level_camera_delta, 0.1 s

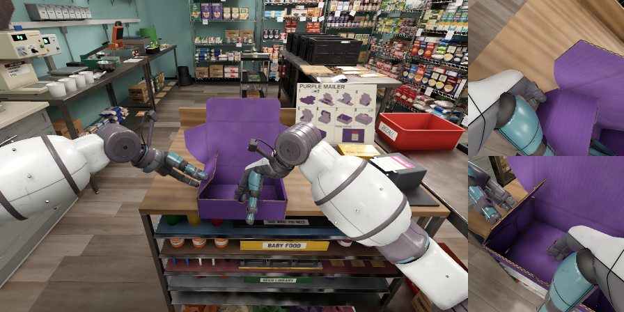R 31 465 492, -34 88 -33, -17 29 94, 119, tips 21 -14 152, 30 130 154, 6 130 154. L -108 423 568, 88 48 -5, 30 -63 -71, 115, tips 21 10 153, 30 -124 155, 6 -125 154. Base. Head 0 31. Camera 515, 0 52 85, 100 0 0

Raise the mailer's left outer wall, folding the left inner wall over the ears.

R500509499495500500500t500500501i500500500m497505500 L510505498503489513494t501495501i500504501m500502500 B500500500
